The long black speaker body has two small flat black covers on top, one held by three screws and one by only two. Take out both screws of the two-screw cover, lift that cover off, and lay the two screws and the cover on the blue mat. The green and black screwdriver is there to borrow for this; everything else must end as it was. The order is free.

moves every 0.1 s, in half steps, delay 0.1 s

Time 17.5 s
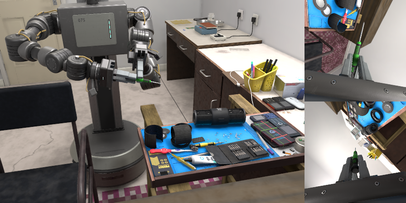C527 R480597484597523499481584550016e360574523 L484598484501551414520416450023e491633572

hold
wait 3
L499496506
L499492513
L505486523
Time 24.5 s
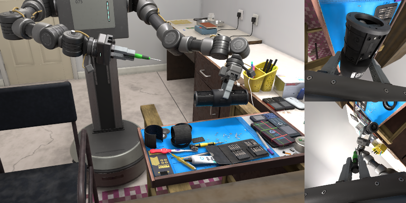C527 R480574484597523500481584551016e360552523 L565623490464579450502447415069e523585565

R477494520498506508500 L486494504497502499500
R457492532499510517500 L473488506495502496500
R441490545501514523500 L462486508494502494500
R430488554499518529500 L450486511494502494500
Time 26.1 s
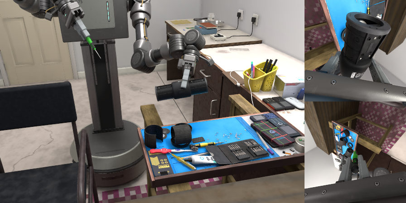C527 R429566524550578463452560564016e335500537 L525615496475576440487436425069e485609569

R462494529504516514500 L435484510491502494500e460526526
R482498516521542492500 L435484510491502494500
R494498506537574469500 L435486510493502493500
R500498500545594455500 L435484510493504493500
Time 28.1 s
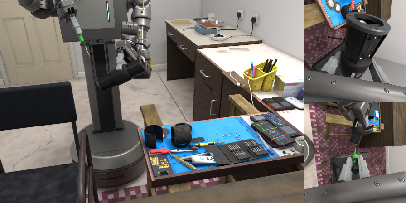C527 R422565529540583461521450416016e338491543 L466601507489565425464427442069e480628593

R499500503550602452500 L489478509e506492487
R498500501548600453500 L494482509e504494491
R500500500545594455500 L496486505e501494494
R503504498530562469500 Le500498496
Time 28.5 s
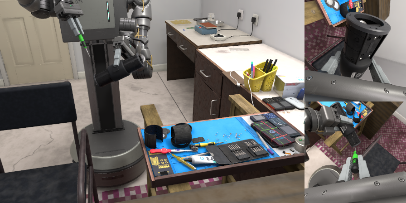C527 R422565529540583461449484415016e338491542 L464597509488564424464426443069e481627590

R507510496513528487500 L498496501
R509522492
R513530487
R518536484
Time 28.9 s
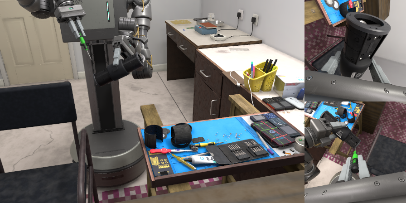C527 R424568527539583461432497426016e339493541 L463597509488565425464426443069e481627590

R519540481499500498500
R519538481
R516536485
R512526490500500500500
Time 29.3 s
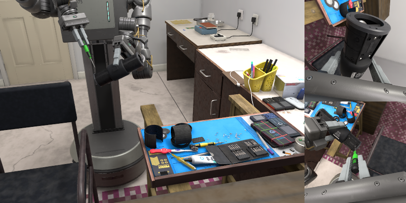C527 R427576524540583461432498426016e343499537 L463597508488565425464426443069e481627590

R509516492
R505508497
hold
hold
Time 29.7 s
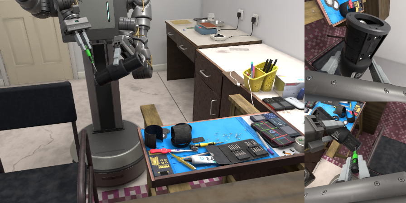C527 R429579522540583461432497426016e346502534 L463597509488565425464426443069e481627590

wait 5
R505504497503506498500
R508512495504510495500
R506512494504508495500
R501508497
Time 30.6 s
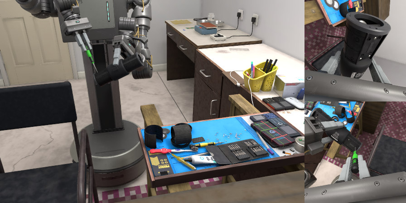C527 R430580522540583461430500429016e347503534 L463597509488565425464426443069e481627590

R498500501
R499498503
R499500503
hold
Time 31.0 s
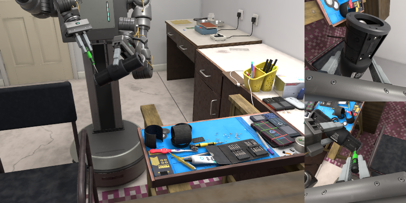C527 R430581521540583461429501430016e346504533 L463597508488565425463427443069e481627590

hold
R501500502
R499500503
R499502503
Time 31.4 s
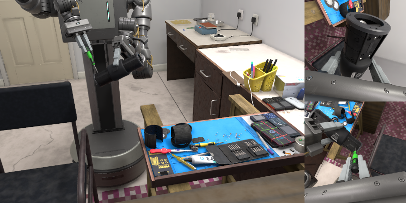C527 R430581521540582461429501430016e346504533 L463597508488565425463427443069e482627590

R500502500
R501504497
hold
hold
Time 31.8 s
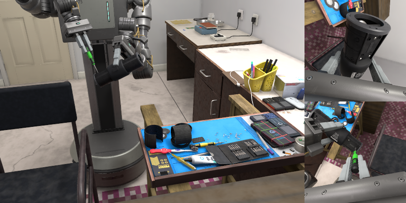C527 R430581521541583461429501429016e346505533 L463597508489565425463427443069e482627590

hold
R498498504
R496494505
R495496503
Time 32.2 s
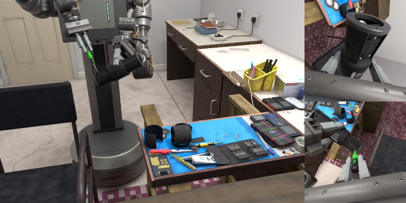C527 R430581521541582461429501429016e346505533 L463597508488565425463427443069e482627590

R495498503
R498502501
R500502500
R499504498e507492503
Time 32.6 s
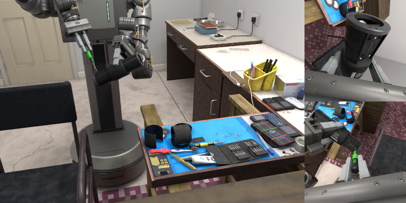C527 R430581522541582461429501429016e346504533 L463597509488565425464427443069e481627590

R496502500e505494504
R497502502
R499502503
R498502501
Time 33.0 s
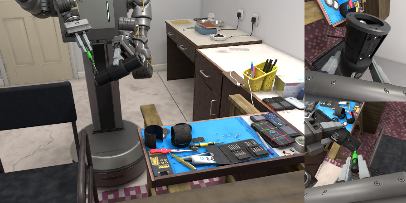C527 R430581522541582460429501429016e346504534 L463597509488565425463427443069e481627590

hold
hold
R499500503
R499502503
R497502502
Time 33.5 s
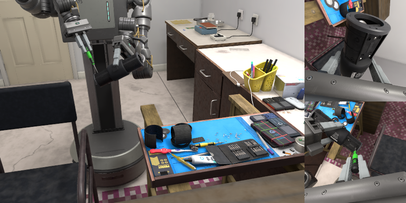C527 R430581522541582460429501429016e346504534 L463597509488565425463427443069e482627590

R498504501
R499504498
R500504500502502503500
L501496502
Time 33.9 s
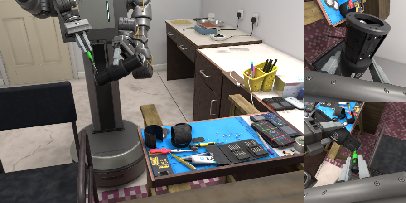C527 R430581521541582460429501429016e346504533 L463597509489565425463427443069e482627590

R500502500
hold
hold
R497498502
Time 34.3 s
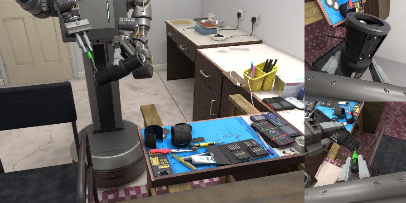C527 R430581521541582460429501430016e346504533 L463597509489565425463427443069e482627590

R496496505
R494496506
R494500506
R497502502
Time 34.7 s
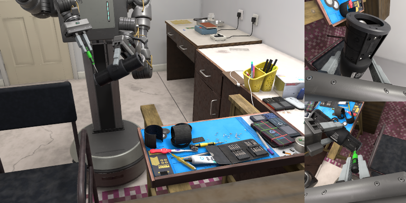C527 R430581522541582460429501430016e346504534 L463597509488565425463427443069e481627590

R502502499
hold
R498502501
R498500501
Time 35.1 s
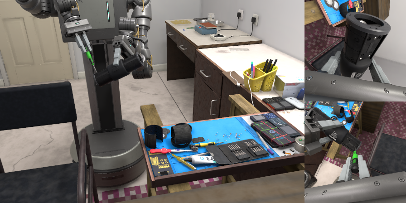C527 R429581522539583461429501430016e346504534 L463597509488564424464426443069e481627590

R501498502
R501498502
hold
hold
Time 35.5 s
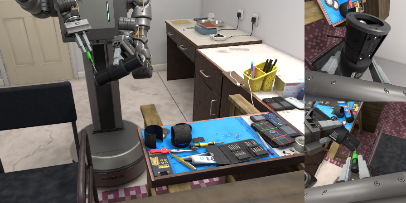C527 R429581522540583461429501430016e346504534 L463597509488565425464426443069e481627590

R501500502
hold
R498500501
R500502500
R502502499
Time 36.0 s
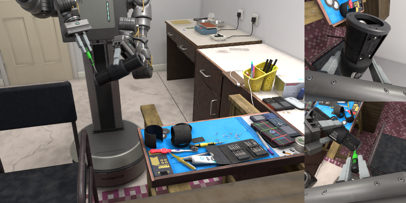C527 R429581522540583461429501430016e346504534 L463597509488565425464426443069e481627590

hold
R502500499
hold
hold
R498496501
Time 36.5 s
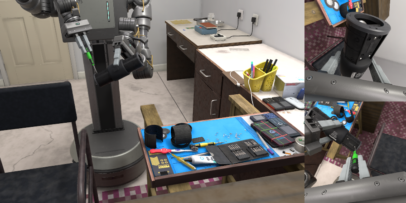C527 R429582522539583461429501430016e347504533 L464597508489565424464427443069e482627590

R499494503
R501492502
R504494500
R508496497
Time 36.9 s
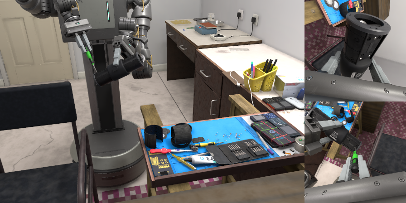C527 R429581522539583461429501430016e346504534 L463597509488564424464426443069e481627590

R507498496
hold
R499500498
R500498500
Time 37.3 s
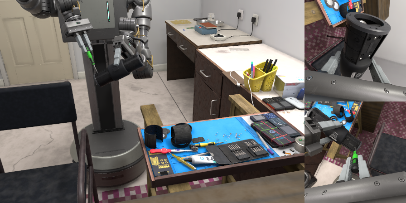C527 R430581521538584461428501430016e348503534 L464597508489564424464426443069e482627590

R503498501
R503498501
R501500502
R503498501
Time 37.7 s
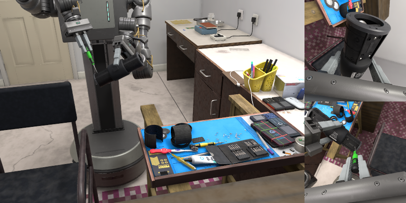C527 R430581521538584461428501430016e347503534 L464597508489564424464426443069e482627590

R503498501
R503498501
R501500502
R503498501
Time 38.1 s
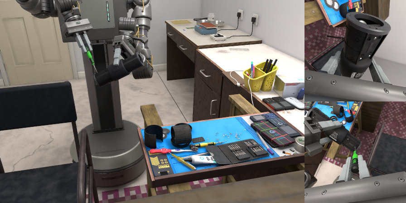C527 R430581522538584461428500430016e348503534 L464597508489564424464426443069e482627590

R503498501
hold
R501500502
R502502499
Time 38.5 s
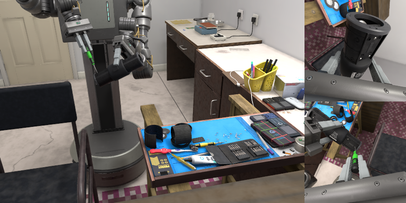C527 R430581522538584461428500430016e348503534 L464597508489564424464426443069e482627590

R503502498
hold
hold
hold
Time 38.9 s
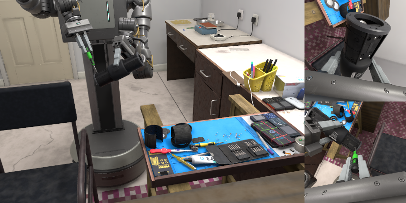C527 R430581521539584461428501430016e348504534 L464597508489564424464426443069e482627590

R501494502
R499492503
R501490502
R506492498
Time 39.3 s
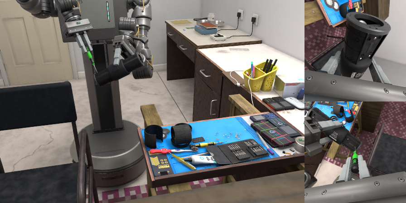C527 R430581522538584461428501430016e348503534 L464597508488564424464426443069e482627590

R507494496
R508496495
R504498495
R501500497
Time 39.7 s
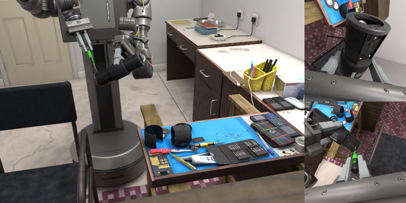C527 R431580521538584462428501430016e348503534 L464597508489564424465426443069e482627590

R500498500
R503498501
hold
R503498501
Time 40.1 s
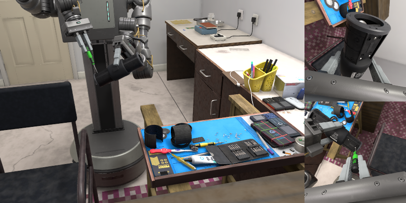C527 R430580521539584461428501430016e348503534 L464597508489564424464426443069e482627590

hold
R504498500
R503498501
R500498500
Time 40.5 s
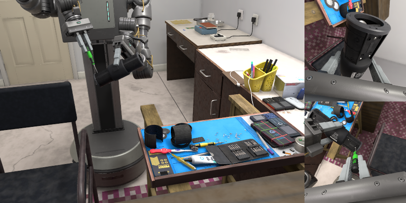C527 R430580521538584461428500430016e348503534 L464597508489564424464426443069e482627590

R503498501
R504498500
R503498501
R501500502
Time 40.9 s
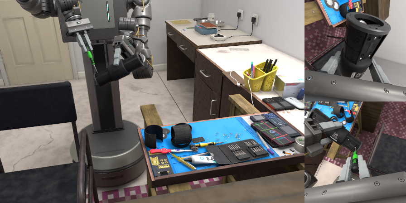C527 R430580521538584461428500430016e348503534 L464597508489564424464426443069e482627590

R502500499e493500500
R502500496e497500499
Re497500499
R503500498
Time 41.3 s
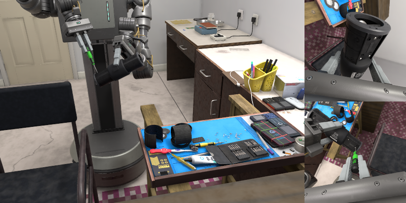C527 R430581521539584461428501430016e348503534 L464597508489564424464426443069e482627590

R504500500
hold
hold
R503494498
R503492498
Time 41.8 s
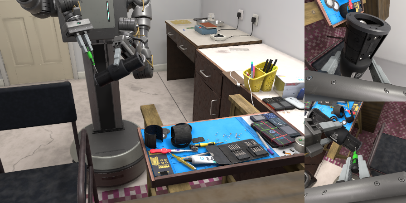C527 R431581521538584461428501430016e348503534 L464597508489564424464426443069e482627590

R502494499
R500496500
hold
R504496500
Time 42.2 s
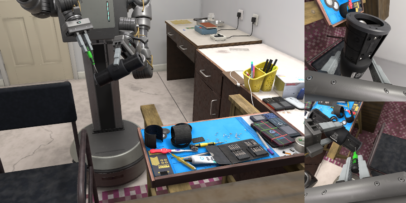C527 R431580521538584461428501430016e348503534 L464596508488564424464426443069e482627590

R503498501
R502498499
R502498499
R503496501
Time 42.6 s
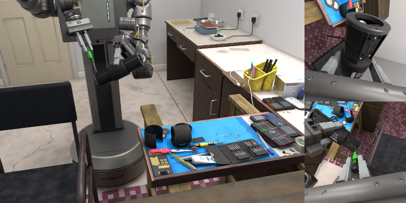C527 R431580521538584461428501430016e348503534 L464597508488564424464426443069e482627590

R503498501
R501498502
R503498501
hold
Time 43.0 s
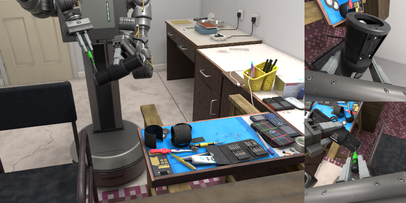C527 R431580521538584461428500430016e348503534 L464597508488564424464426443069e482627590

hold
R501498502
R502500499
R503500498
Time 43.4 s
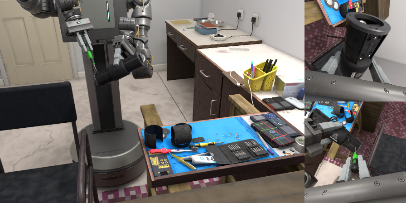C527 R431580521539584461428500430016e348503534 L464597508488564424464426443069e482627590

R505500497
hold
hold
hold
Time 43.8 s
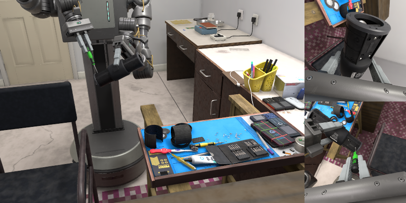C527 R431581521538584461428501430016e348503534 L464597508489564424464426443069e482627590

hold
R502496499
R502494499
R500494500
R500498500
R502498499
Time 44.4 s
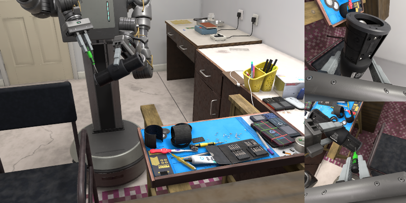C527 R431580521538584461428501430016e348503534 L464596508488564424464426443069e482627590

hold
hold
R500498500
R501498502
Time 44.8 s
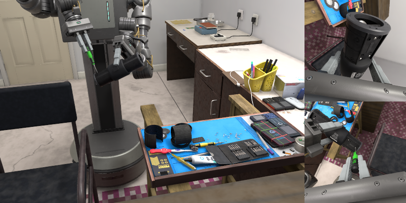C527 R431580521539584461428501430016e348503534 L464597508489564424464426443069e482627590

R503496501
R503498501
hold
hold
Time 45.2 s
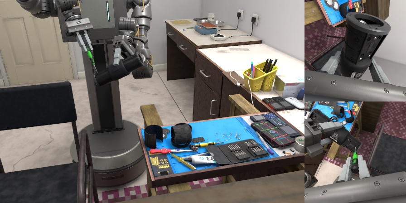C527 R431580521538584461428501430016e348503534 L464597508488564424464426443069e482627590

R503498501
hold
R501500502
R502500499
R503500498
hold
R503500498
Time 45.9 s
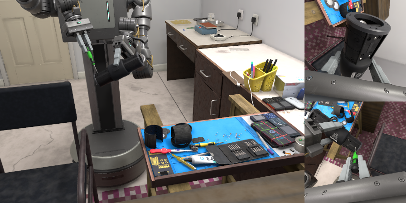C527 R431580521539584461428501430016e348503534 L464597508489564424464426443069e482627590

hold
hold
hold
R498496504
R493492507
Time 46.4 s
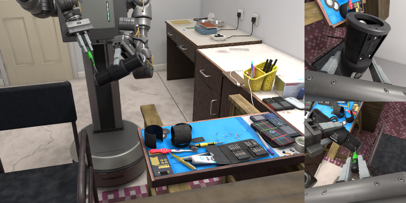C527 R431581521539584461428501430016e348503534 L464597508489564424464426443069e482627590

R491490508
R493492507
R496494505
hold
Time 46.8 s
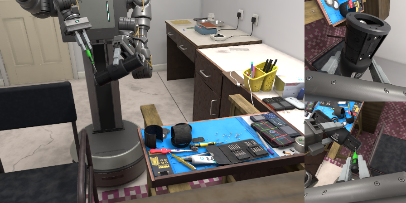C527 R429579522540583461429501430016e346503534 L463597509488565425464426443069e481627590

hold
hold
hold
R502504496
R507506493
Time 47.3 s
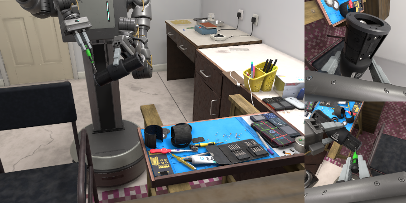C527 R429579522540583461429501430016e346502534 L463597509488565425464426443069e481627590

R507506493
R505504497
R500502500
R497502502
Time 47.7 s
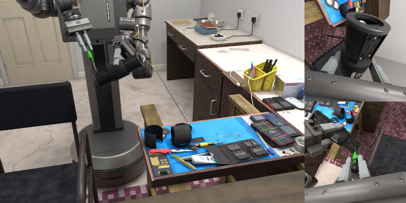C527 R430580521540583461429501430016e347503534 L464597508488565425464426443069e481627590

R498500501
R501500502
hold
R499500503
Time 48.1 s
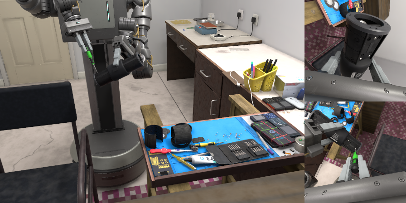C527 R430580521540583461429501430016e347504534 L463597508488565425464427443069e482627590

R498500501
R501498502
R500500500
R498500501
